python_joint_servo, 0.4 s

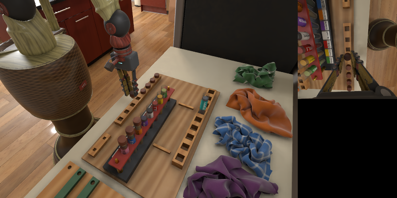R joints 6 9 41 104 -1 22 -83, 501 -47 103, 7 -1 -100, -98 21 -7, 24. Torso joints 253. Camera 759 -543 595, -25 67 -70, 95 31 -4
arm.servo_j([0.100, 0.160, 0.713, 1.821, -0.017, 0.376, -1.446])
arm.gripper.move(0.024)
torso.move(0.253)

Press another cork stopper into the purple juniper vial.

arm.servo_j([0.301, 0.089, 0.659, 1.849, 0.004, 0.478, -1.666])
arm.gripper.move(0.015)
